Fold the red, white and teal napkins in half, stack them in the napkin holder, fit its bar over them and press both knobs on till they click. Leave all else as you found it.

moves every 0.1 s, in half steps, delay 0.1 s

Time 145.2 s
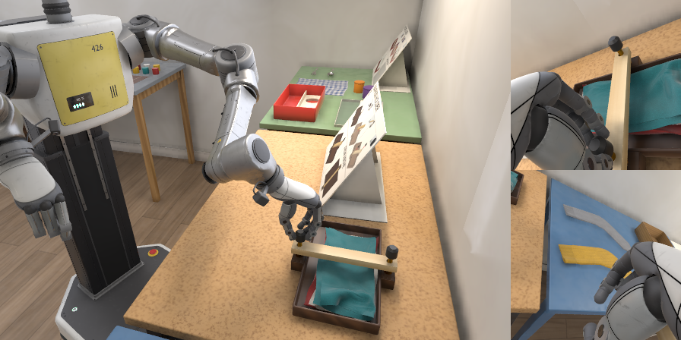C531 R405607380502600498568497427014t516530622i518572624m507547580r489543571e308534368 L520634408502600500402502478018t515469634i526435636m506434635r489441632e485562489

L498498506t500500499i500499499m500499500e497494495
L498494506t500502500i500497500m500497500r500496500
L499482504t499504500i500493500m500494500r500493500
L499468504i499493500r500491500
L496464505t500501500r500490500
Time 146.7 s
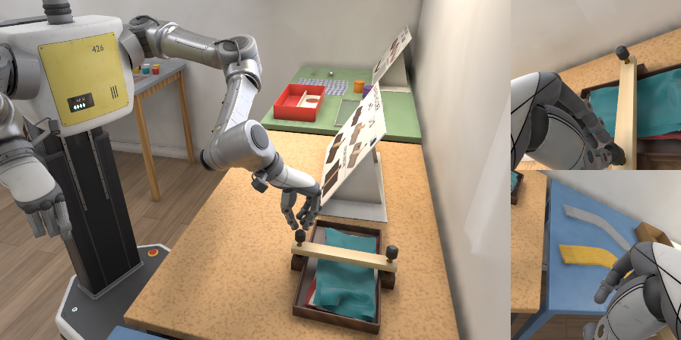C531 R405607380502600497568497427014t516530622i518572624m507547580r489543571e308534369 L520627408502600500402502478004t517461634i525441636m506440636r489443632e486557490

Lt501495500m500504499
Lt501495500m500502500
L499504504t500496499i499503499m500502500
L499508504t501488496i498508497m500504499
L499510504t501489496i499507497
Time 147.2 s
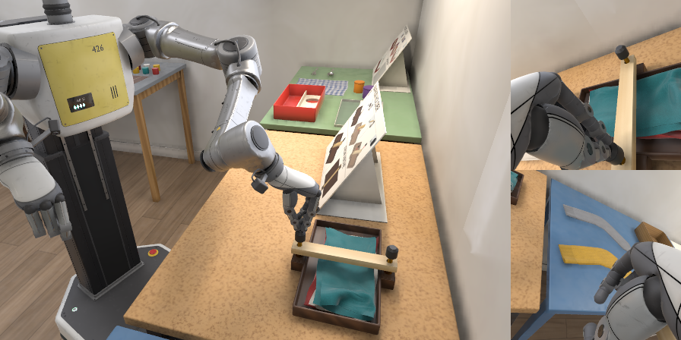C531 R405607380502600497568497427014t516530622i518572624m507547580r489543571e308534369 L519628408502600500402502478000t517456635i525444636m506445636r489444632e486557490

L499510502t500496499i500503499m500501499
L499510504t500498499
L499512504t500497499
L499516504t501492497i498506498m500501500
L499520504500500500500t500493498i498507498r500504500
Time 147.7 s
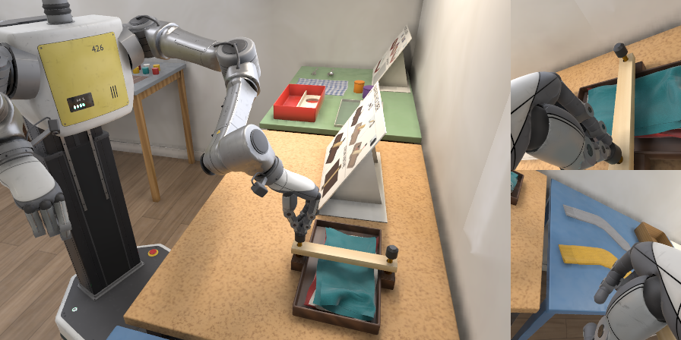C531 R405607380502600497568497427014t516530622i518572624m507547580r489543571e308534369 L520629408502600500402502478000t518455634i525445636m506447634r489444632e486558490

L499524504t500493498
L499528504t500493498
L499532502
L499536502
L499542502
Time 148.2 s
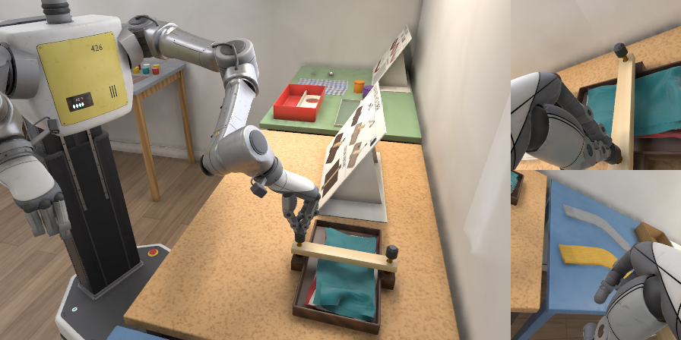C531 R405607381502600497568496427014t516530622i518572624m507547580r489543571e308534368 L520630408503600500402503478000t517456634i525446636m506448633r489448632e485559490

L499546502
L504504499500500500500
hold
Lt500494498i499504499m500499501r500498500
Lt501492497i499504498m500500501r500501500
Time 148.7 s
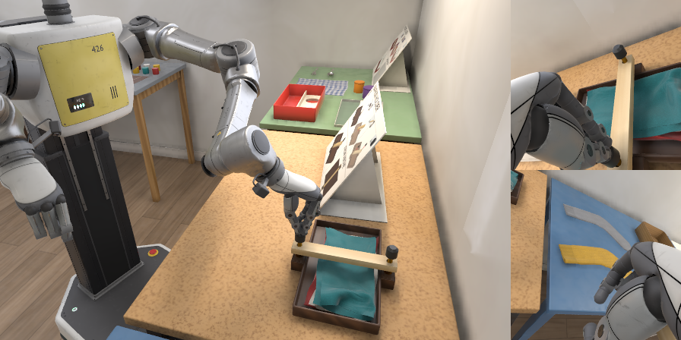C531 R406607380502600498568497427014t516530622i518572624m507547580r489543571e309535368 L520629407502600500402502478000t517457635i524447635m506448634r489448632e485559490

Lt501492497r500501500
Lt501492497m500501500
L499504504t501492498m500500501
L497498503t500499499i501493502m500492501r500492501
L497490503t498513500i502481502m500482502r500478502
L498482506t496522500i501471501m501469504r500468501
